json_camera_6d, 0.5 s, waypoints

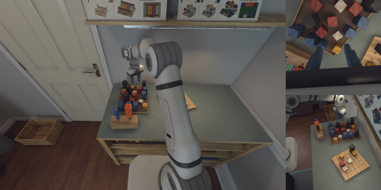R -53 -104 819, 0 70 72, 79 -44 43, 47. Base. Camera 755, 0 -69 -72
{"arm": {"position": [-0.053, -0.104, 0.819], "rotation": [-0.616, -0.566, 0.549, 0.788, -0.440, 0.431], "gripper": 0.047}, "base": [0.000, 0.000, 0.000]}

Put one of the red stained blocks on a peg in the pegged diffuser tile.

{"arm": {"position": [-0.076, -0.026, 0.939], "rotation": [-0.650, -0.551, 0.523, 0.760, -0.469, 0.450], "gripper": 0.047}, "base": [0.000, 0.000, 0.000]}
